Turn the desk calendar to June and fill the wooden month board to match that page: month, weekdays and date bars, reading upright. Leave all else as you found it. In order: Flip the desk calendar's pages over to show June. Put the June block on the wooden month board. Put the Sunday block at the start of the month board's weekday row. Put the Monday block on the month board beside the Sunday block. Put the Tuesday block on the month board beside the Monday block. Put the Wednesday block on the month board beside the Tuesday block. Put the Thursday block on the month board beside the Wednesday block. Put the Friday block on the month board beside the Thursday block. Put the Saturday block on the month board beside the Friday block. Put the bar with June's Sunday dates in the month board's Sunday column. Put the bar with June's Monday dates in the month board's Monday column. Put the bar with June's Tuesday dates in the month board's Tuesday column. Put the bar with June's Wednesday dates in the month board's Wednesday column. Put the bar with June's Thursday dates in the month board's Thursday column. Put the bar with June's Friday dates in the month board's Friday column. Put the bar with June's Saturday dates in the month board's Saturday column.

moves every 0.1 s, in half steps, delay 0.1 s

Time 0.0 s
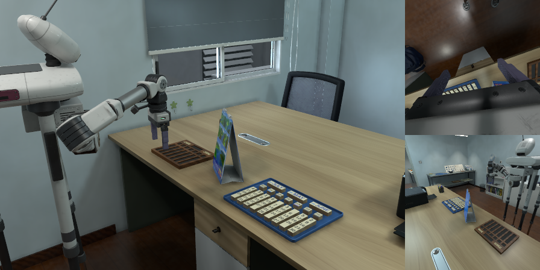C520 R452633585500600500456500590110e399596515

hold
B504502498
B516508493
B531516486
B543522481
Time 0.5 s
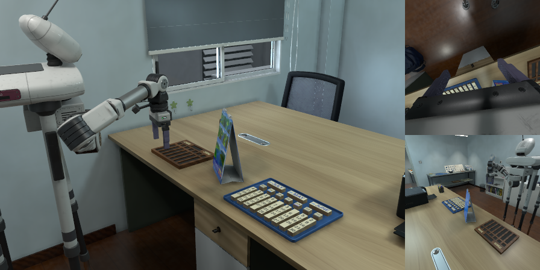C520 R456633587500600500458500591110e402596518

B548524479
B546523480
B537518484
B522511490
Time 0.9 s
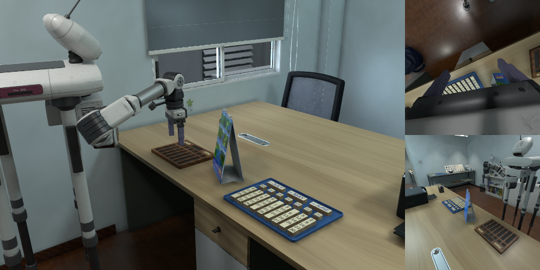C520 R470634596499600500463500593110e412596530

hold
hold
hold
hold
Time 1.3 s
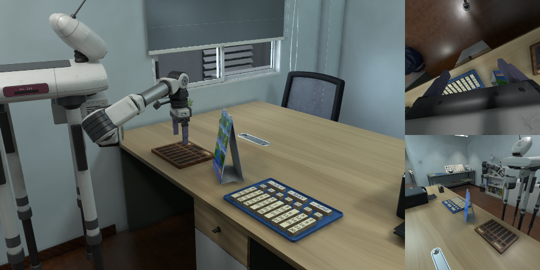C520 R471633596500600500464500593110e413596531

hold
hold
R515506490504512498460
R534512482508526497460
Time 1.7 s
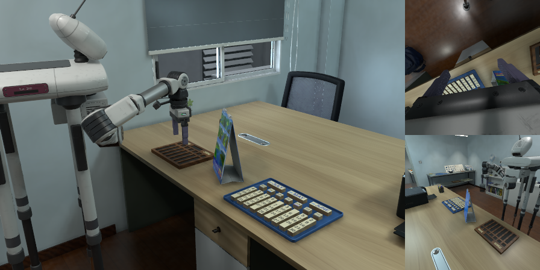C520 R472634596500600501466499594110e412596531

R550520474514542496460
R557524472518552496460
R565530473522566496461e489514493
R570536476526574497500e491512495
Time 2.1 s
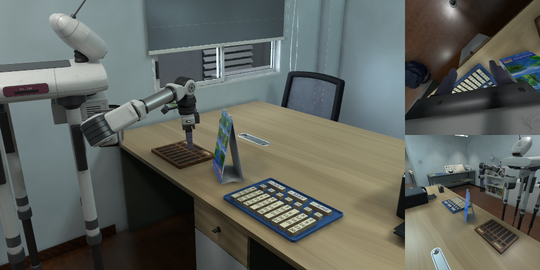C520 R484639591504599512501488599070e411600529

R569542484530580501500e495518492
R564546493533580504500e501524492
R557550506535580508500e503526492
R550554517536580512500e503526492
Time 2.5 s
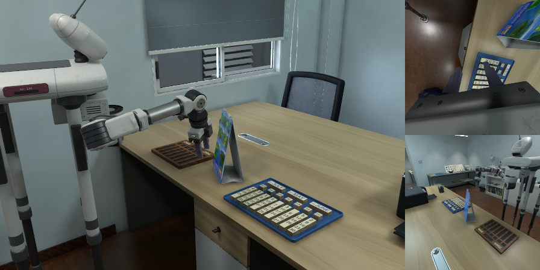C520 R497648590512595529554469579050e412604528

R539556528538578514500e501526492
R530556539538576518500e499524492
R521556548541574522500e501524494
R516556553543572525500e499522494
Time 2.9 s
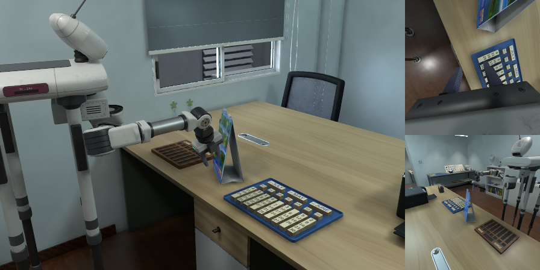C520 R503659597519587545589465530050e413608527

R508554557545570527500
R505554562546568531500
R499554566546564533500
R497554569546558533500
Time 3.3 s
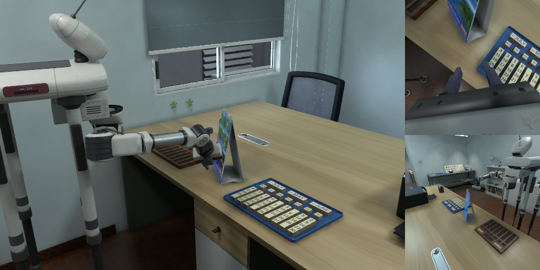C520 R504670609526576559596486476050e413613526

R493554569542550532500
R491552565535540528500
R490546557522524518500
R491538549
